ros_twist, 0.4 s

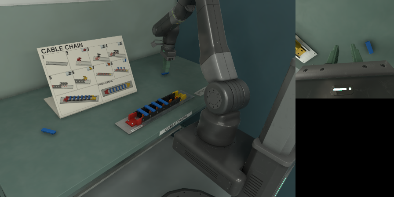R 553 -195 82, 0 1 -100, 91 -41 -1, 32. Base. Camera -262 686 593, 63 -59 -52, -65 -76 8

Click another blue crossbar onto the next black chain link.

twist: {linear: {x: 0.131, y: -0.140, z: -0.054}, angular: {x: -0.01, y: 0.01, z: 0.81}}
gripper: {position: 0.032}
cmd_vel: {linear: {x: 0.000, y: 0.000}, angular: {z: 0.000}}
